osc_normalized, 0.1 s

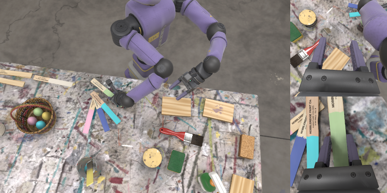R 150 -332 45, -65 -15 -74, -23 97 0, 28. L 390 -140 278, -11 -80 -59, -99 14 -1, 44. Camera 596 -444 1113, -30 21 -93, 60 80 -1

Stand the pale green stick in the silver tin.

[0.004, -0.003, 0.035, 0.000, 0.000, 0.000, 0.99, 0.000, 0.000, 0.000, 0.000, 0.000, 0.000, -0.29]
